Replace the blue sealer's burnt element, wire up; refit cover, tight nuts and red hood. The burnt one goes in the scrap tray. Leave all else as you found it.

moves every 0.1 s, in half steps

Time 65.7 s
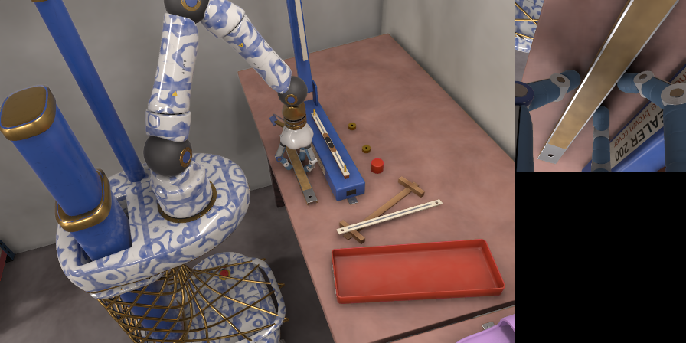C545 R497715470499600500598501520043t500468647i524516646m476515646e447589473

Rt500494500m495502501
Rt500499500i505501501m496501501
R500494500t500502500
R500482500501500499500i504500501
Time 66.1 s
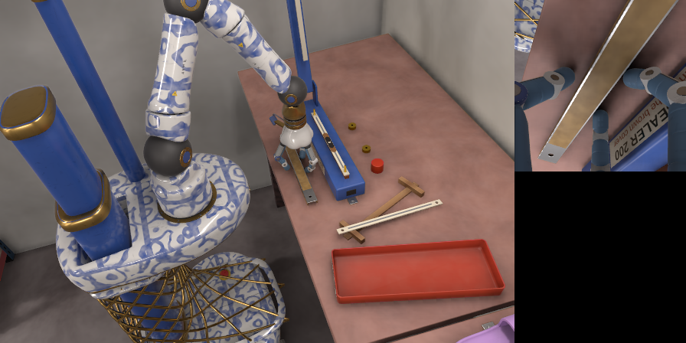C545 R497715470499600500598501520054t500464647i530518647m471517647e447588473

R500462500t500502500i501500500m499500500
R500436500i499499500
R507414502m501500500
R518406505
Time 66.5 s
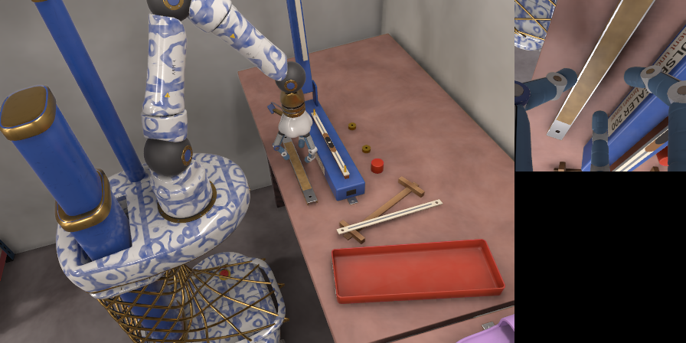C545 R498702470500600501598500520053t500466647i530517647m470517647e439583465

R539420512i499500500
R569452522e521516530
R589482528e548536559
R593502530
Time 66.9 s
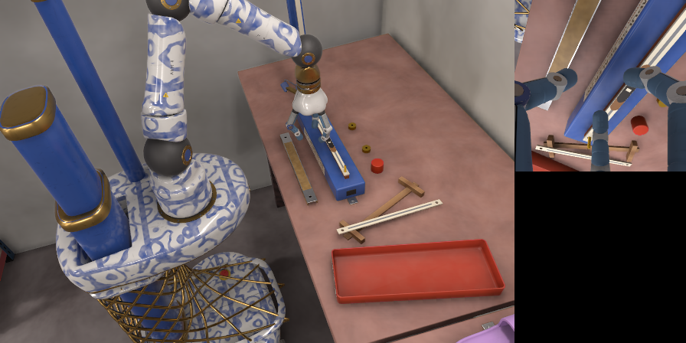C545 R511691474500600500598500520052t500466647i530517647m471517647e442585468

R573512521
R541524511
R515526505
hold
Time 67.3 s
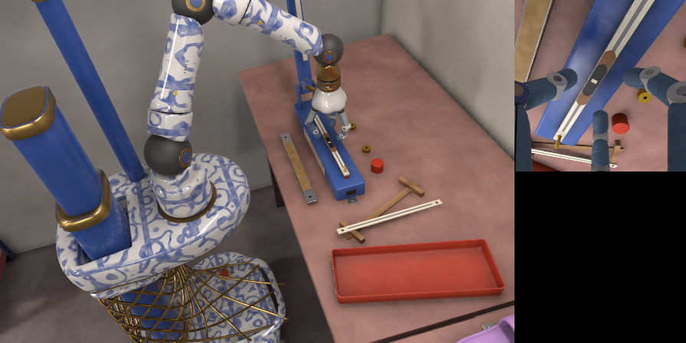C545 R521695477499600500598501520052t500466647i530517647m471517647e451591475

hold
hold
hold
R500508500t500505500i495497500m504497500
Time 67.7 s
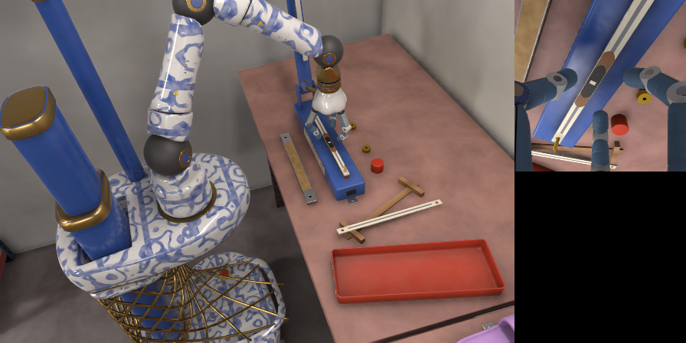C545 R521695477500600500598500520052t500466647i530517647m471517647e451591475

R500518500
R500524500t500505500i495497500m505497500
R500528500t500502499i497499499m503499499
R499526499500498500500t500505499i494497498m506497498
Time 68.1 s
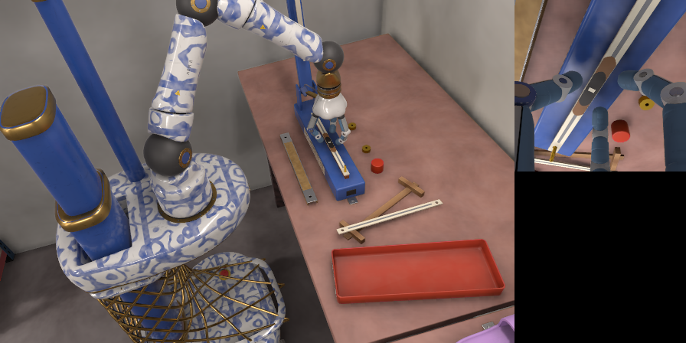C545 R521700477500600500598500520041t500472646i524514647m476514647e453593476

R500520500t500501500i498499500m502499500
R500510500t500503500i495497499m505497499
Rt500499501i501501501m499500501
Rm498501501
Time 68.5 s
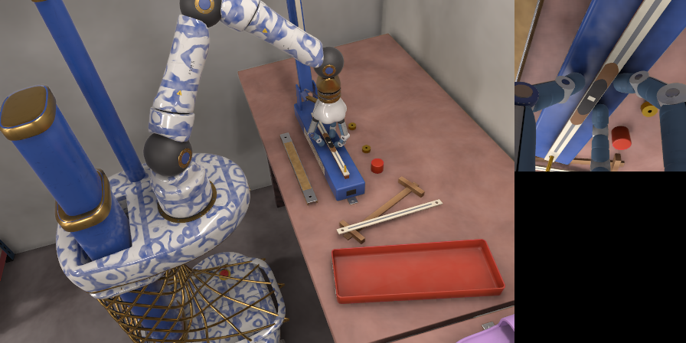C545 R521703477500600500598500521035t500474647i521513646m478513646e454594477

hold
Rt500503500i498499500m502499500
Rt500508500i496497500m504497500
Rt500505500
Rt500505500i496497500m504498500
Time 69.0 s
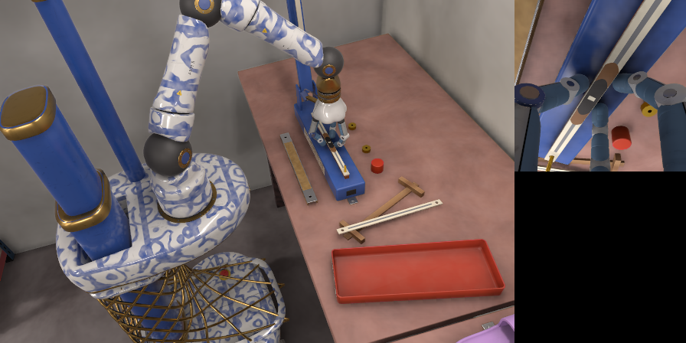C545 R521703477500600500598500521027t500479647i519511647m481511647e454594477

Rt500504500i496498500m504498500
Rt500504500i496498500m504498500
Rt500503498i497498498m503498498
Rt500504497i495496497m505497497
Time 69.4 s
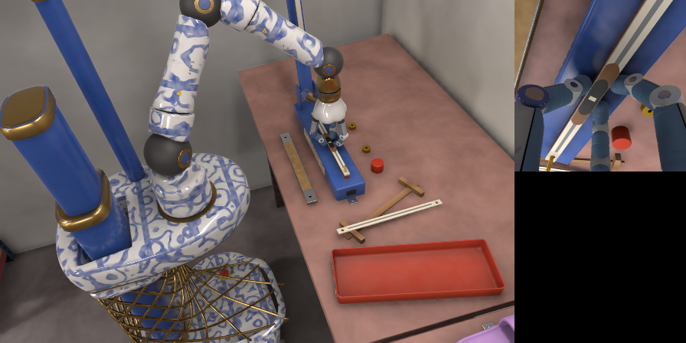C545 R521703477500600500598500521022t500481647i516510647m483510647e454594477

hold
Rt500506498i495496498m505496498
Rm504496499
hold
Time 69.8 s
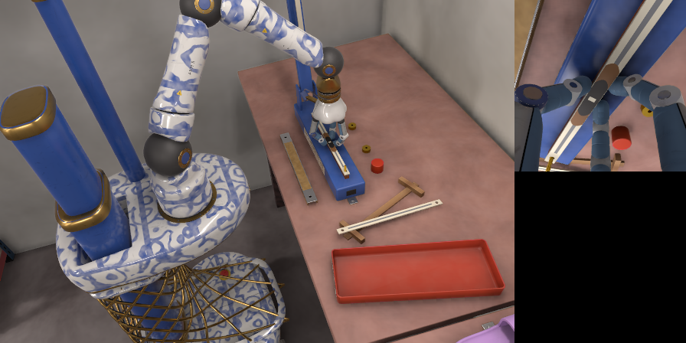C545 R521703477500600500598500521020t500482646i515509646m485509646e454594477

hold
R500490500
R500482500
R500478500i497496498m503496498
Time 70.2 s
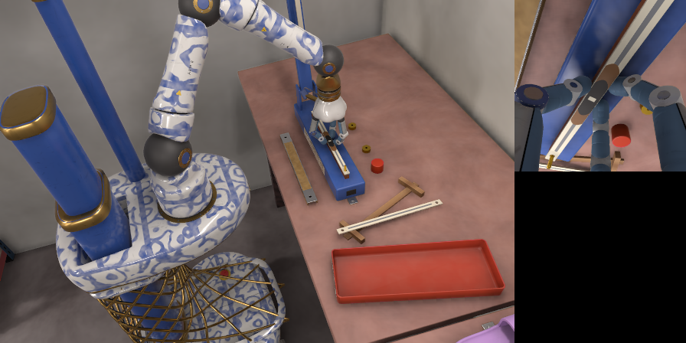C545 R521701477500600500598500521019t500482646i514509646m485509646e453593476

R500478500
R501476499
R500474500
R500470500
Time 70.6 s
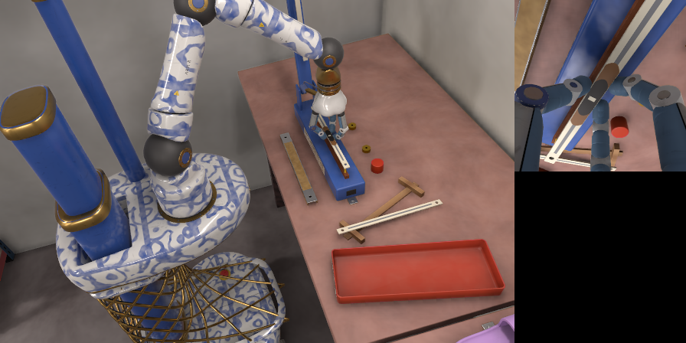C545 R521696477500600500598500521019t500482647i515509646m485509646e451591474

R500470500e487494498
R500480500
Ri498495499m502496499
hold
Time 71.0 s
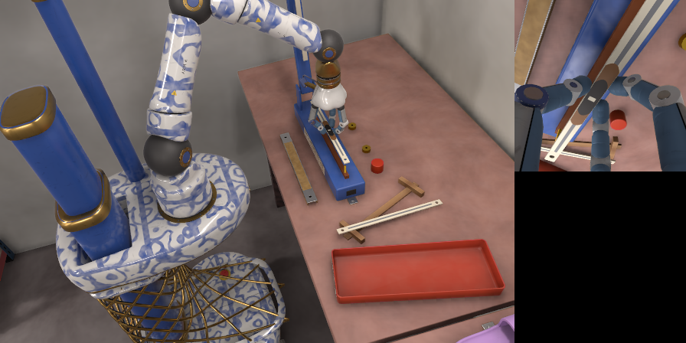C545 R521692477500600500598500521019t500482647i515509646m485509646e449590474

hold
R505500485500506500500
R510498468500514500500
R517498445500524500500
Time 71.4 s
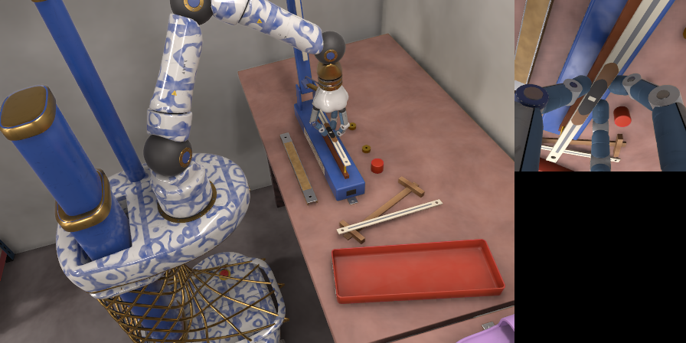C545 R522692474500600500599500516020t500481647i515508647m485509646e450590473

R522500428500530500500
R526500417500534500500
R527500413499538499500
R527500413499538499500
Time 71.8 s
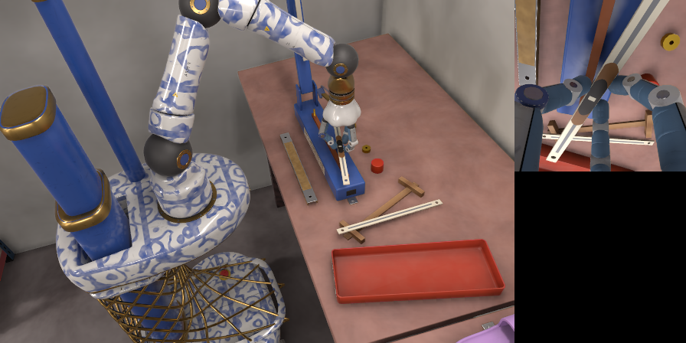C545 R527692457500600500600500491020t500481647i515508647m485509646e456591470

R527498413500538500500e538516491
R527498413500538500500
R527500413499536501500
R527500413497536500500i497496498m501495498
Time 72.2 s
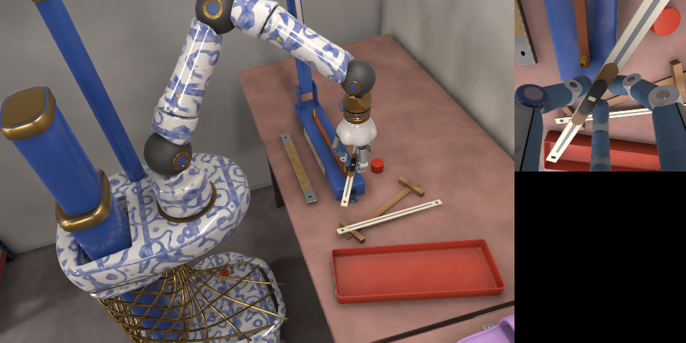C545 R533691438500600500593500464020t500481647i515508647m485509646e465594467

R527500413499538499500
R526500414500538500500
R527498413500536500500
R527498413499536499500e547530471
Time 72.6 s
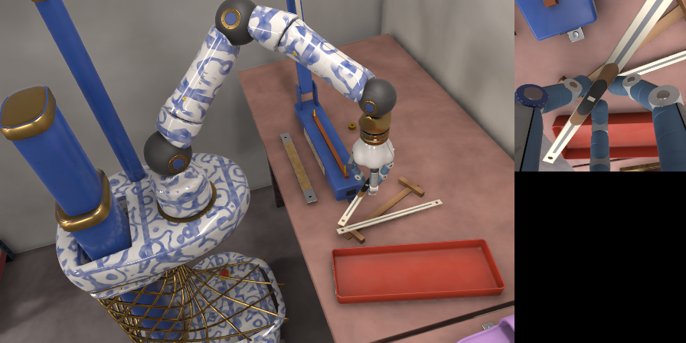C545 R538691420499600500580501440020t500481647i515509646m485508646e475599460

R527500413499538499500e547534468
R527500413499538499500e546534461
R527500413499538499500e545532454
R527498413499536499500e543534450
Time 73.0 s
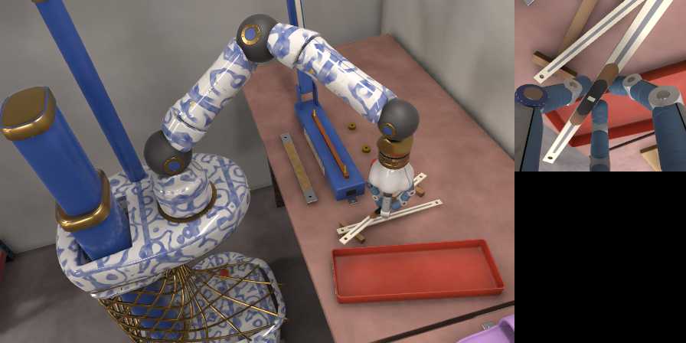C545 R544691401499600500560500420020t500481647i515509646m485508646e485606452

R527500413499536499500e541538444
R526500414499536499500e536538440
R524500418500536497500e534538440
R521502432501536499500
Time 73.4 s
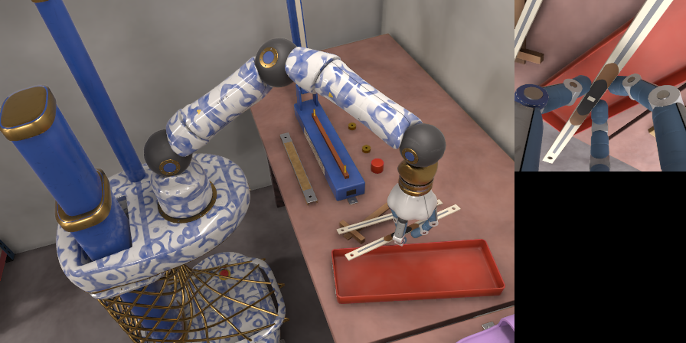C545 R550691383500600500536500407020t500481647i515509646m485508646e493615439

R515512449500534500500
R511534462499532499500
R509556469499530499500
R506568480499530499500
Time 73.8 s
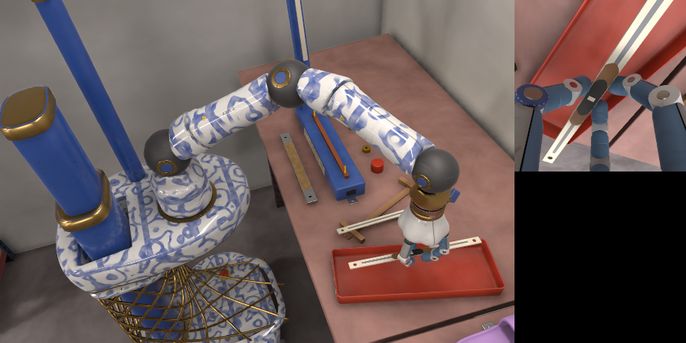C545 R552698373499600500513500401020t500481647i515509646m485508646e497622432

R503566494499528499500
R500550500499518499500
R500534500500508500500
R500524500
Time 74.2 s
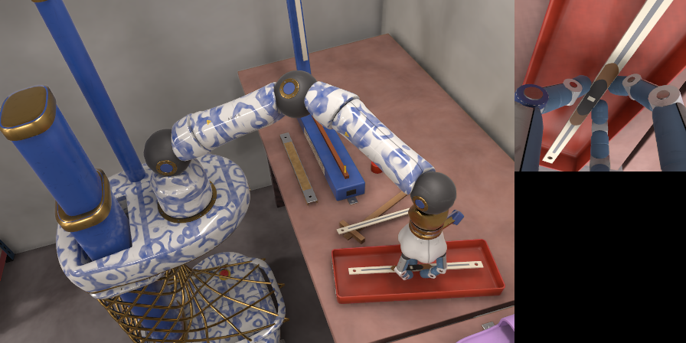C545 R553710373500600500498500400020t500481647i515509646m485508646e500628431

R500520500
R499520501m502497499
R499520501
R500512500
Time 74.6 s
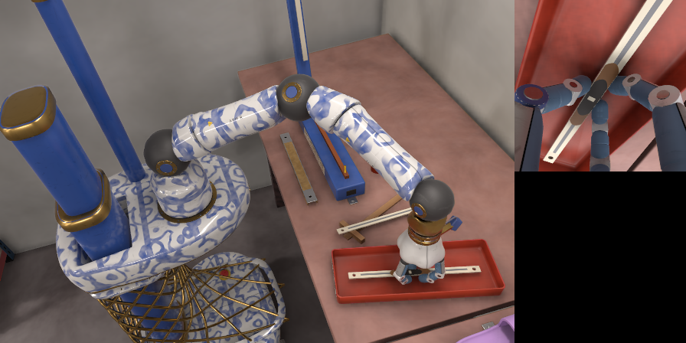C545 R553714373500600500498500400020t500481647i515509646m485509646e500630431

hold
hold
R500500500
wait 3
Rt500505498m501497499
Rt500502499i499498499m501499499
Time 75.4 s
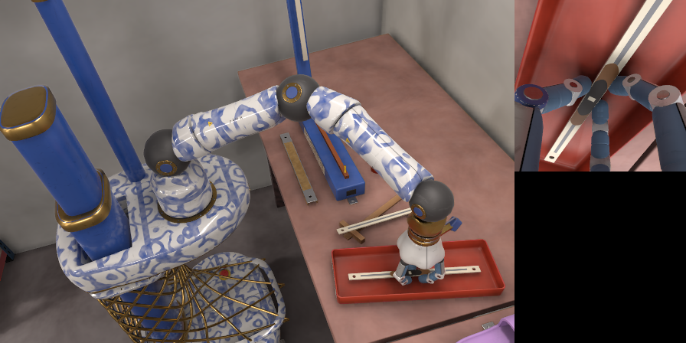C545 R553714373500600500498500400020t500481647i515509646m484509646e500630431

Rt500499500i501500500m499500500
Rt500499500i501501500m499500500
Rt500498500i502501500m498501500
Rt500497500i502501500m497501500
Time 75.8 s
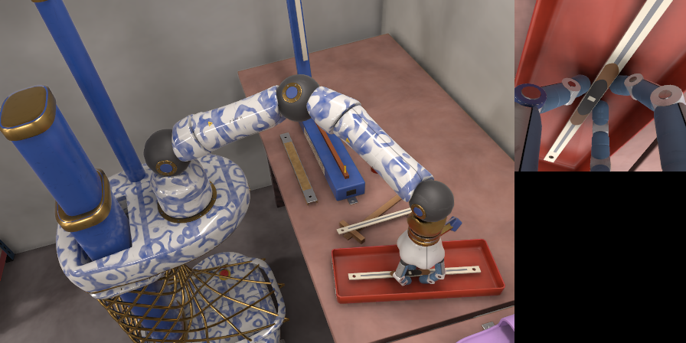C545 R553714373500600500498500400023t500480647i516510646m483510646e500630431

Rt500495500i505502500m495502500
Rt500493500i508504500m494503500
Rt500493500i506503500
Rt500495500i503502500
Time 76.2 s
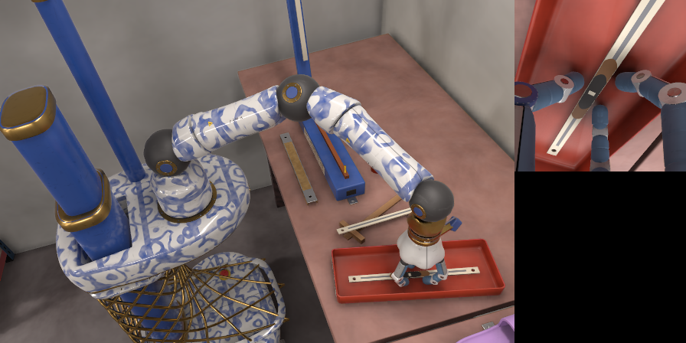C545 R553714373500600500498500400037t500472646i523513646m478513646e500630431

Rt500498500
R500488500
R500474500t500504499i496498499m504498499
R500448500500498500500t500505498i495497498m506497498
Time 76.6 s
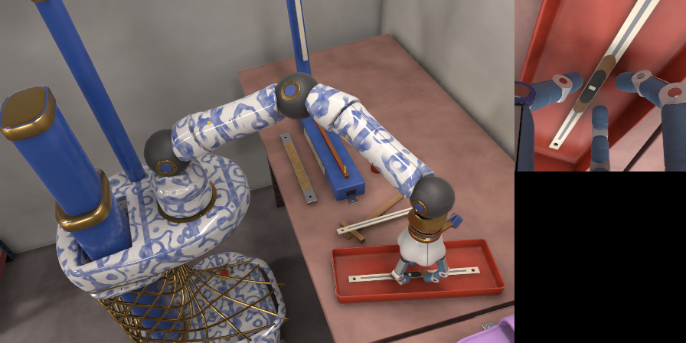C545 R553711373500600500498500400035t500473646i521512646m479512646e500628431

R500424500500494500500t500500501i501500501m500500501
R500412514500490500500t500499501m497502501
R497414534500488500500
R495440566500486500500e479460551
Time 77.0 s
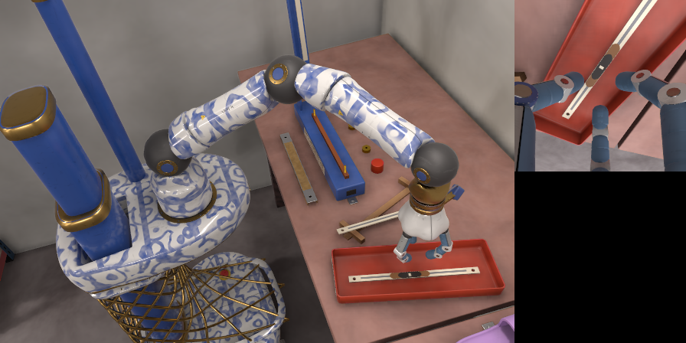C545 R552693378500600499506499400037t500473646i523513647m477513646e496619434

R493474590500486500500
R493494605501488501500
R493500605501488501500
R493512602501486501500
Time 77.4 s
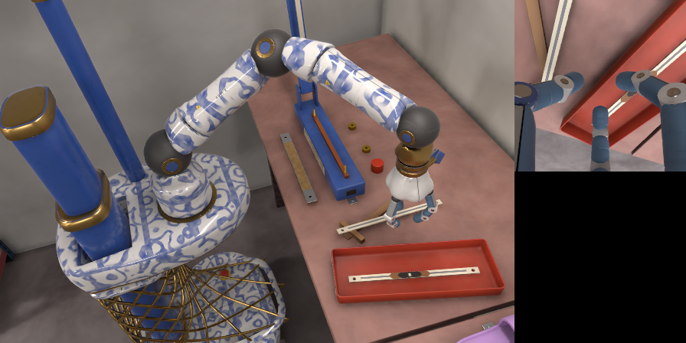C545 R551692399501600500516500401037t500473646i523513647m477513646e490612449

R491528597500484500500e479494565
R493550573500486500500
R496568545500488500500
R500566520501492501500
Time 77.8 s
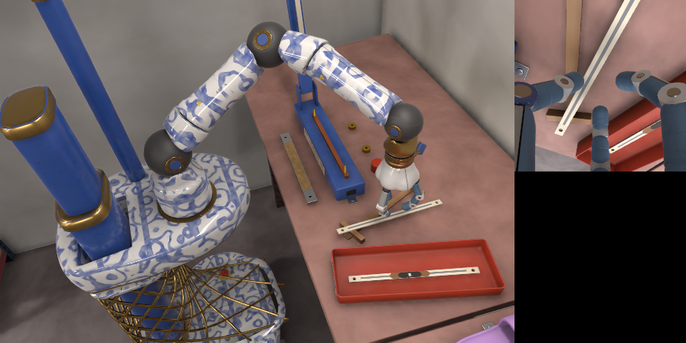C545 R550703413500600500526500403037t500473646i523513647m477513646e488613459

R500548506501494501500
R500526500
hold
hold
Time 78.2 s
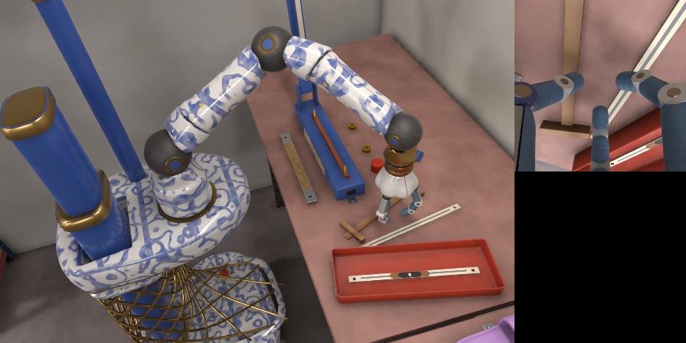C545 R550708413500600500527500404037t500473646i523513647m477513646e489616459

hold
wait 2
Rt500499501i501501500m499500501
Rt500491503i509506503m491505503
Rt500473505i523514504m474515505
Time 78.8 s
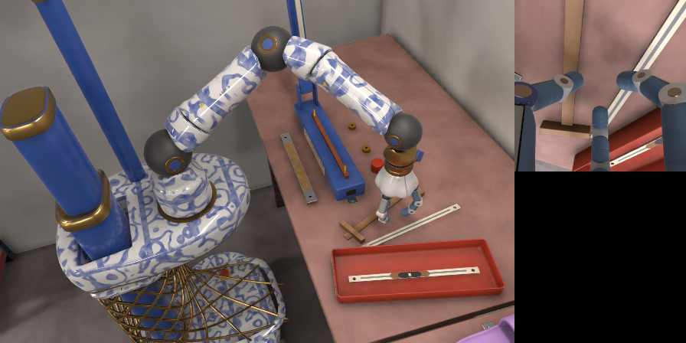C545 R550708413500600500527500404043t500471648i525515648m475515648e489616459

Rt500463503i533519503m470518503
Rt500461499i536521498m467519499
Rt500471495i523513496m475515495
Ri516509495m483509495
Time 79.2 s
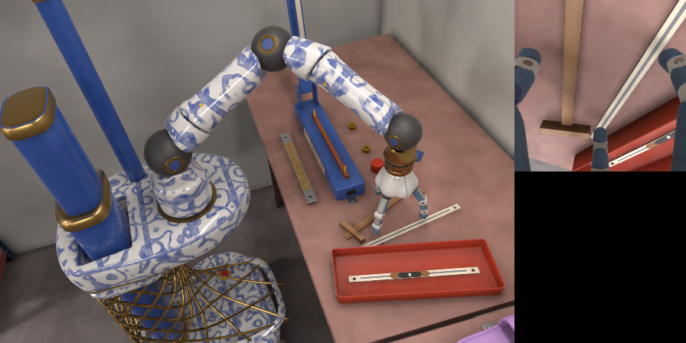C545 R550708413500600500527500404131t500425649i563537649m437536650e489616459

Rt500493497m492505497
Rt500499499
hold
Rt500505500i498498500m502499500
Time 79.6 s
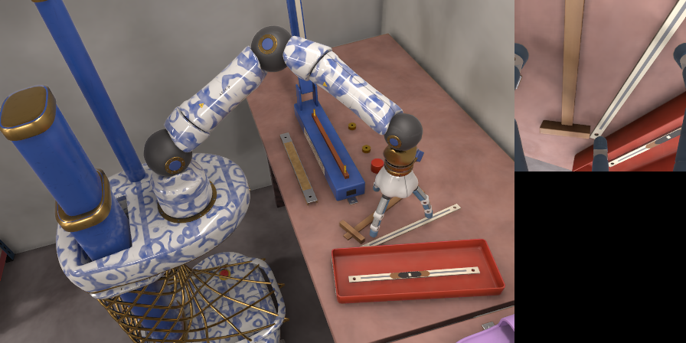C545 R550708413500600500527500404142t500420647i571541647m429541647e489616459

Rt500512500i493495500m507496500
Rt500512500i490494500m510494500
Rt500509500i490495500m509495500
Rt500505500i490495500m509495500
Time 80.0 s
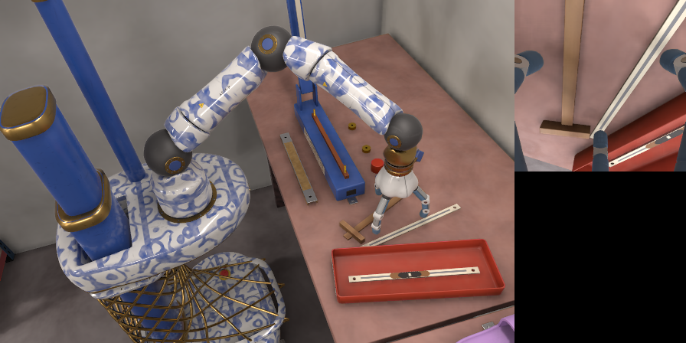C545 R550708413500600500527500404120t500434647i559534647m440535647e489616459

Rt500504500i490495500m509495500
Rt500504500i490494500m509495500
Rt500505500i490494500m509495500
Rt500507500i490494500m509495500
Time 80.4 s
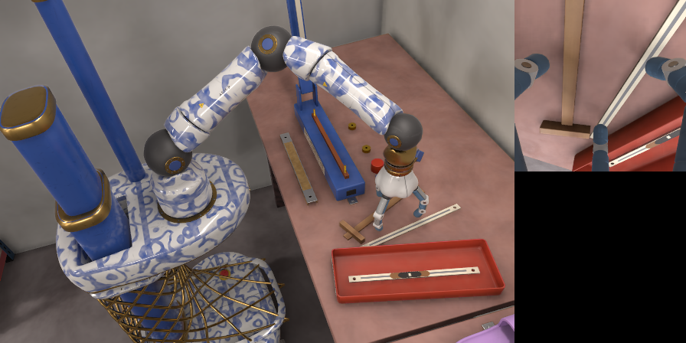C545 R550708413500600500527500404098t500439647i547527647m451529647e489616459

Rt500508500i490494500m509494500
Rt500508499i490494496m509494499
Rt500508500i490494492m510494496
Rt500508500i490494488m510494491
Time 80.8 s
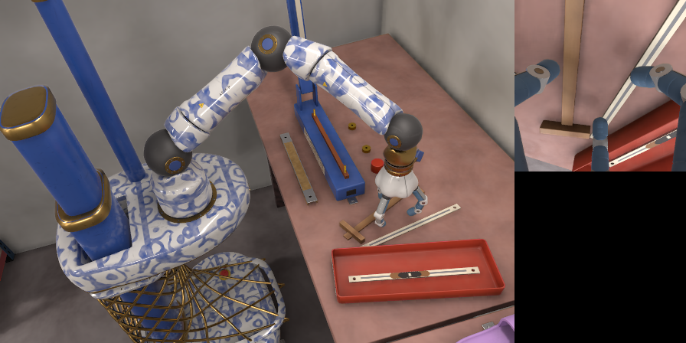C545 R550708413500600500527500404072t500450647i534519641m463521645e489616459

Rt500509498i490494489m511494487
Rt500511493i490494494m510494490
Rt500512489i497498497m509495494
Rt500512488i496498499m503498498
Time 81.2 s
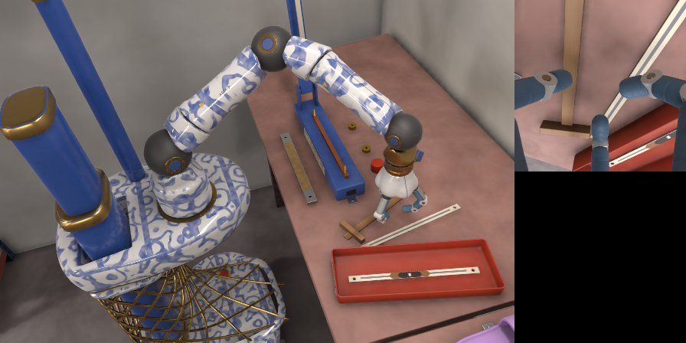C545 R550708413500600500527500404045t500464638i524514633m476514633e489616459

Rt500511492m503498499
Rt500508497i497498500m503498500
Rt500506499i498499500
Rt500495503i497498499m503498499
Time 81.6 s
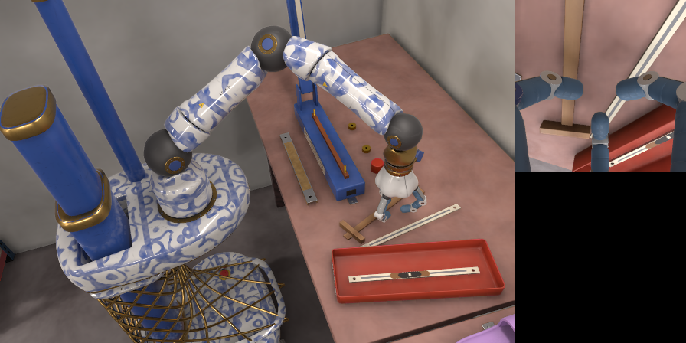C545 R550708413500600500527500404034t500474633i521512632m479512633e489616459

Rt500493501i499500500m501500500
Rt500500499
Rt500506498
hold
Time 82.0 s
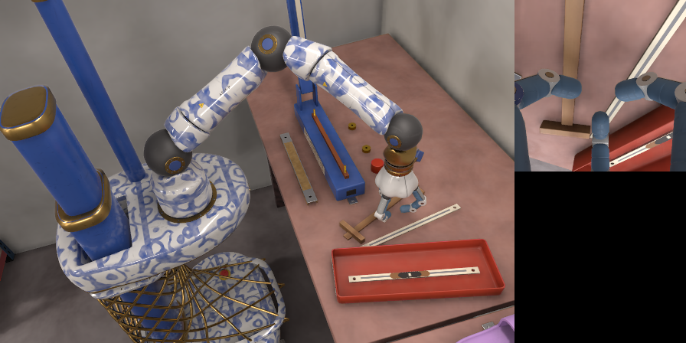C545 R550708413500600500527500404034t500473633i520512632m479512633e489616459

Ri501500500
hold
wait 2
R506500494499498499500
R514500489499496499500
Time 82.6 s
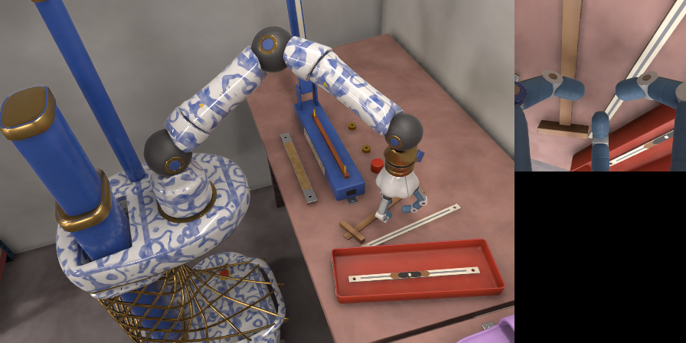C545 R551708413500600500528500404033t500475633i521512632m479512633e490616459

R520500486500496500500
R520500483500494500500
R520498483500494500500
R520498483500494500500
